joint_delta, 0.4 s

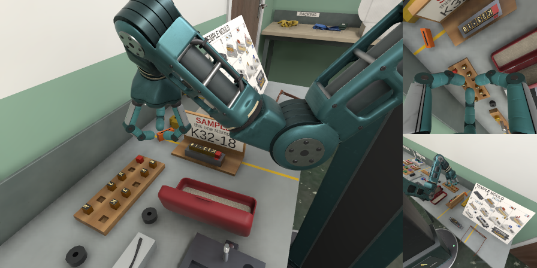R joints 51 27 106 -44 -111 -124, 293 -384 115, 4 -7 -100, 65 76 -3, 22, tips 0 -19 136, 17 10 136, -17 10 136. Torso joints 668. Base. Camera 497 -52 395, -57 -57 -59, -71 71 0

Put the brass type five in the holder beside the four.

R478541286531579611501t500500500i500500500m500500500 B500500500
